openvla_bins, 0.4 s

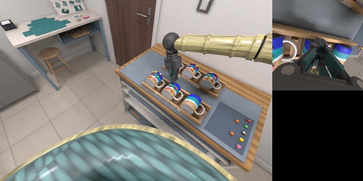R 241 -73 705, 27 77 58, 67 28 -69, 0. Base. Camera 1439, 0 -61 -80

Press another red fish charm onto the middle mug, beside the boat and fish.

126 122 123 129 128 128 0 128 128 128
